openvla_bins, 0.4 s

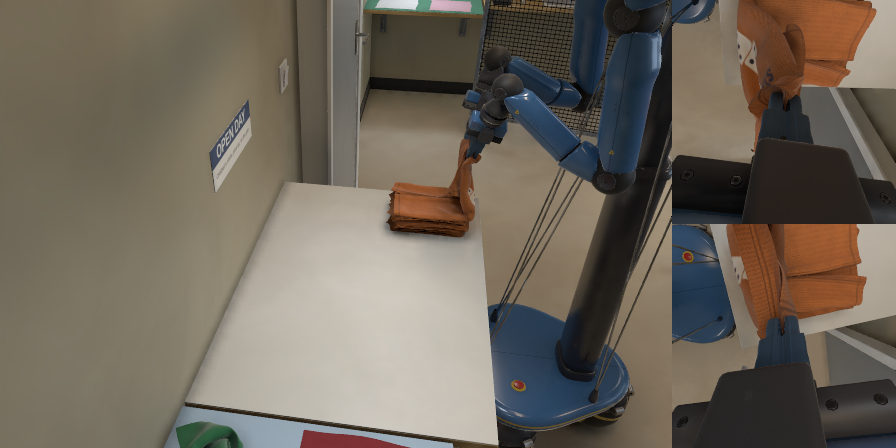R 392 -259 1696, -27 91 32, -96 -28 -3, 4. L 376 -196 1594, -20 61 76, -96 -28 -3, 4. Base. Camera 1023, 0 -82 -57

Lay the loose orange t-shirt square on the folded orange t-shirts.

121 130 130 126 129 126 0 121 131 131 126 130 125 17 128 128 128
